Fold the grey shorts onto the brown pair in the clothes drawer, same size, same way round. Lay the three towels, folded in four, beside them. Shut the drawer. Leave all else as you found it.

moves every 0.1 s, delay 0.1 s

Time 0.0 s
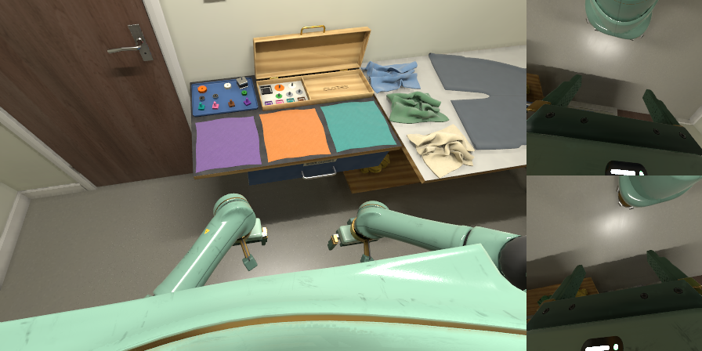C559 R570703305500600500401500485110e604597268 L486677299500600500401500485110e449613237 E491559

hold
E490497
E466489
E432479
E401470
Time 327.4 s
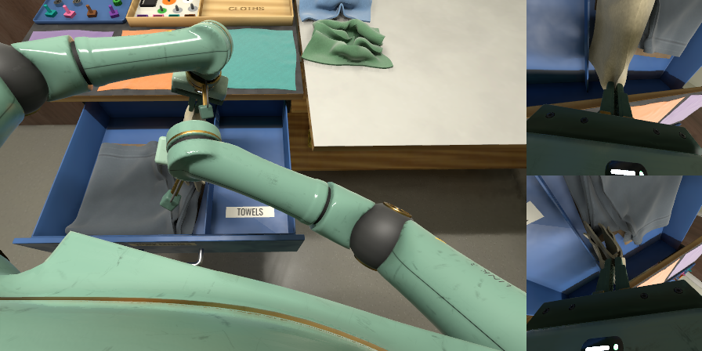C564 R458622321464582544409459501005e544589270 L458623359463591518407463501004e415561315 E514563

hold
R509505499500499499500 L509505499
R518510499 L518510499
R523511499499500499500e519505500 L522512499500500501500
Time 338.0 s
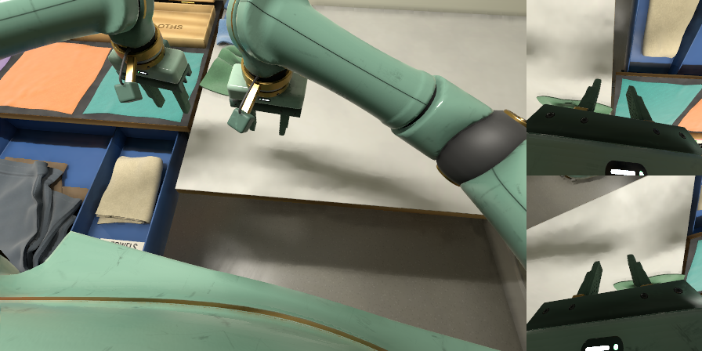C564 R503598323501599510402499520046e567563291 L456598338501599510404498526046e391548304 E514563

B526497500
B526497501
B526497501
B525497501
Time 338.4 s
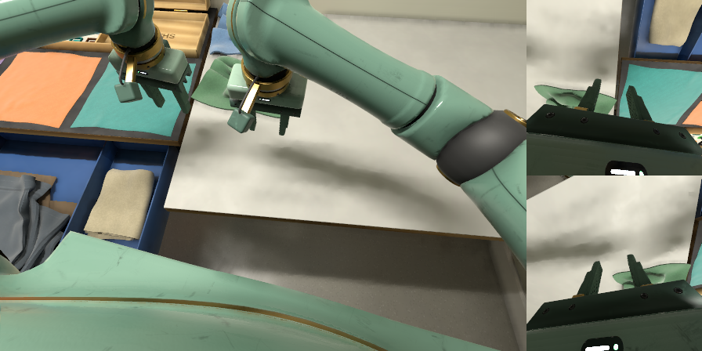C564 R503598323501599510402499520046e567563291 L456598338501599510404498526046e391548304 E514563

B524497500
L500499499 B523497500
B522497501
B521497501
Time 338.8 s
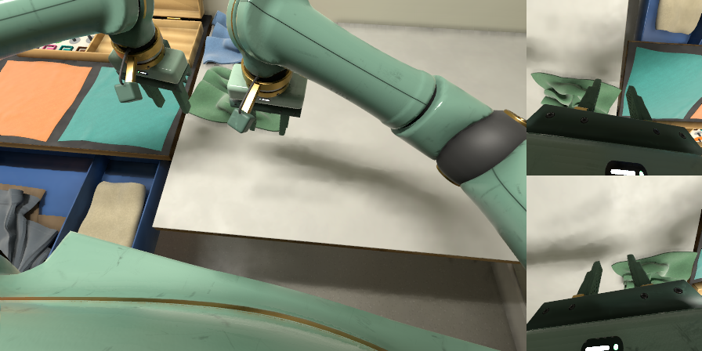C564 R503598323501599510402499520046e567563290 L456598338501599510404498526046e391548304 E514563

B520498500
B518498500
B516498500
B514498501
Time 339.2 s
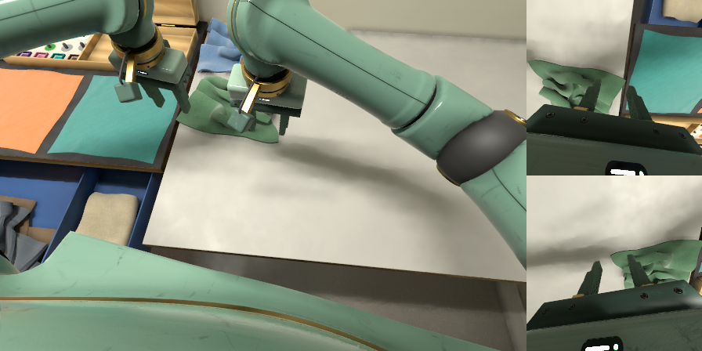C564 R503598323501599510402499520046e567563290 L456598338501599510404498526046e391548303 E514563

B511498501
B509499500
B508499500
B506499500
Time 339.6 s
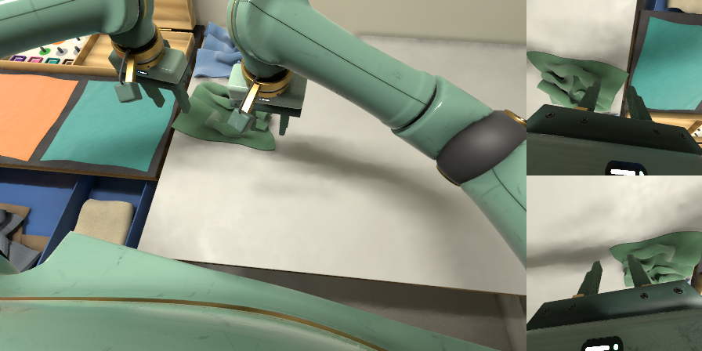C564 R503598323501599510402499520046e566563289 L456598338501599510404498526046e390548303 E514563

hold
hold
hold
hold
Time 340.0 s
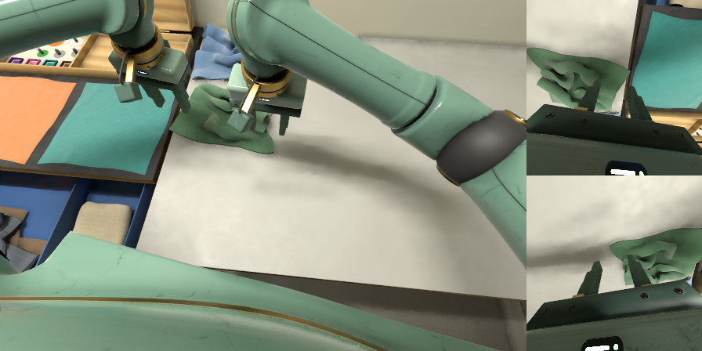C564 R503598323501599510402499520046e566563289 L456598338501599510404498526046e390548303 E514563

hold
E499494
E496474
E492446
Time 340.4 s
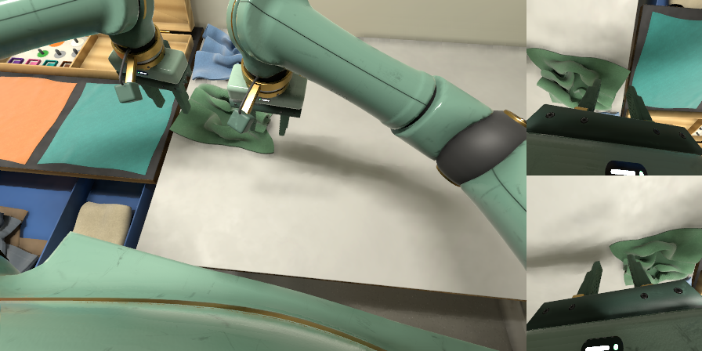C563 R503598323501599510402499520046e566563289 L456598338501599510404498526046e390548302 E514562

E490427
E490428
E493450
hold
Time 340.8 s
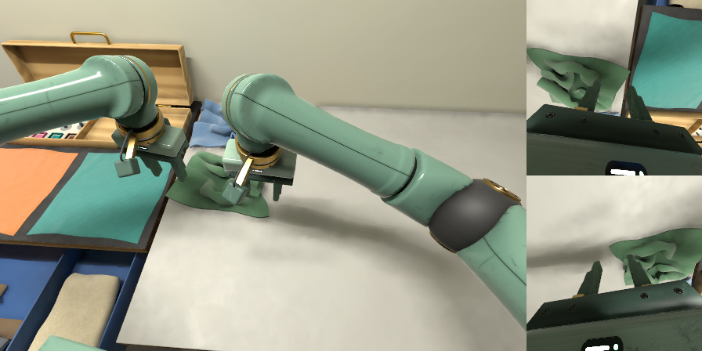C547 R500603319501599510401499515046e564568288 L452603332500599510403498522046e387553294 E512546

hold
hold
hold
hold
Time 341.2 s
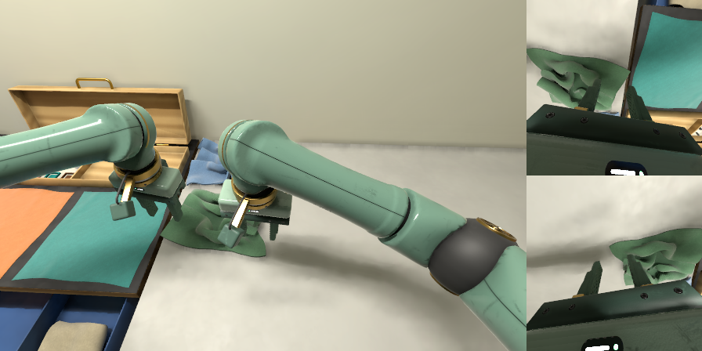C543 R499605319501599510401499515046e563570288 L451605331500599510402498521046e387555292 E511543

hold
R498511505500499500500 L500510502500503500500
R496522510500498500500 L499521503500505500500
R495527510499497500500 L499525504499506499500
R496526508500497500500 L499524503499507499500
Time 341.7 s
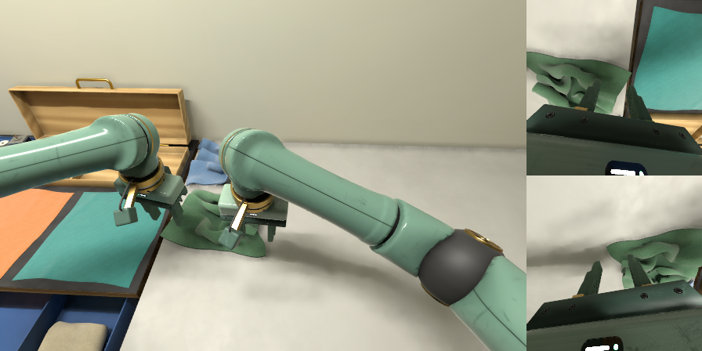C543 R497612322501600509401500512046e560575285 L451612332501600509404499527046e387558291 E511543

R497525507500497500500 L500523502500507499500
R498526505500497500500e490517490 L500524502500506500500
R498526504500497500500 L499524501500506500500
R499524502500497500500 L499523500500506499500
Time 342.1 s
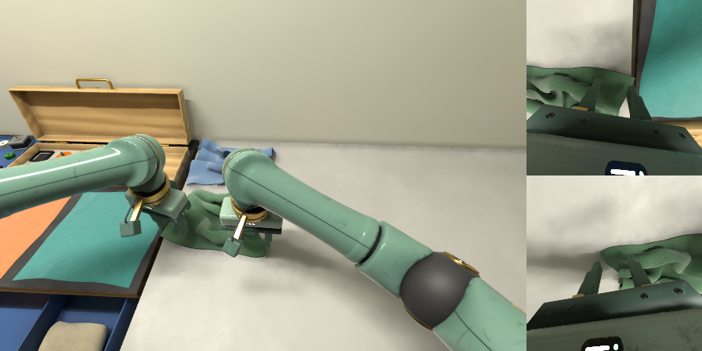C543 R496624324500600508400500508046e556582282 L450623334503600508407499537046e388564290 E511543

R500517500 L500517499500504499500
R500510500 L500509500
R501507499 L501503500
hold
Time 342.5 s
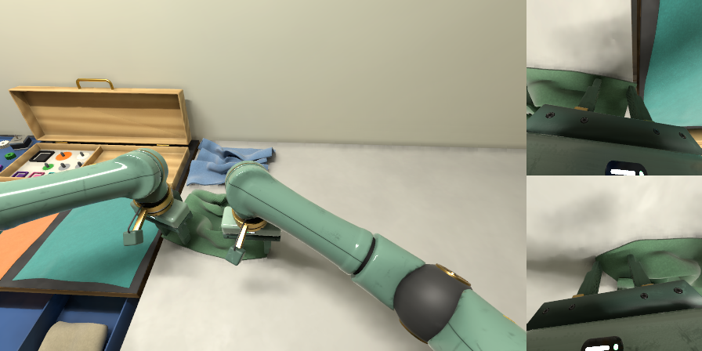C543 R496629325500600509400500506046e555584280 L451628334504600508408500540046e388566290 E511543

hold
hold
R500501500 L500501500
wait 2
R500501500500500499494 L500501499500500500494
R499501500500500499490 L501501499500500500490
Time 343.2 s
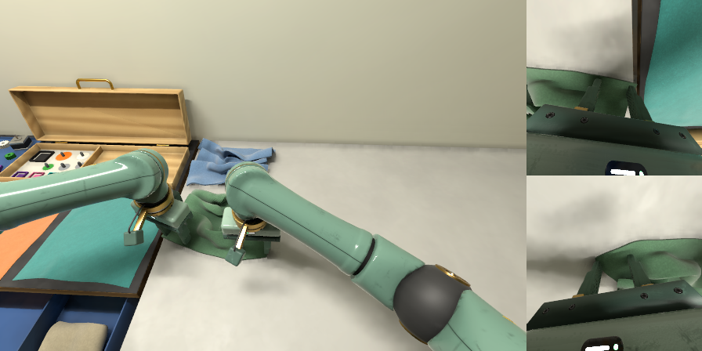C543 R496629325500600509400500506041e555584280 L451628334504600508408500540040e388566290 E511543

R498501500 L502501499
R498501500500500500493 L502501499500500500493
R498501499 L502501499
R498501499500500500495 L502501499500500500495
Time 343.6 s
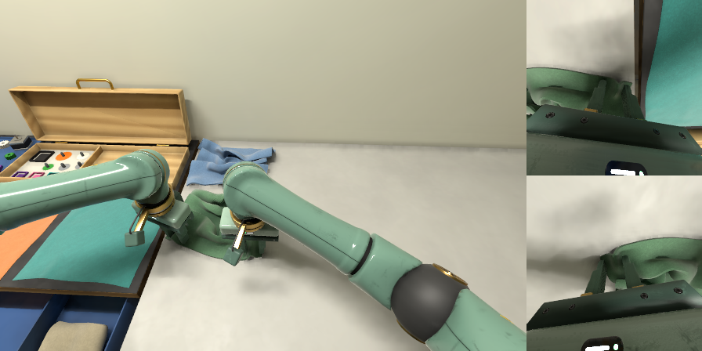C543 R495629325500600509400500506024e555584280 L451628333504600508408500540024e389566290 E511543

R498501500 L502501499
R498501500500500500495 L502501499500500500494
R498501500 L502501498
R498501500500500500494 L502501498500500500495
